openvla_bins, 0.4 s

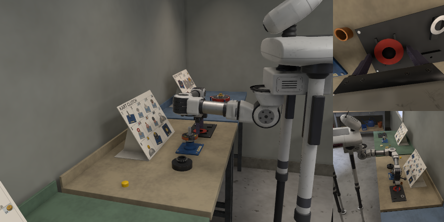R 201 110 1672, 5 96 27, 32 -27 91, 96. Base. Camera 584, -4 -96 -26

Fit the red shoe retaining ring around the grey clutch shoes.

128 129 128 128 128 128 159 128 128 128
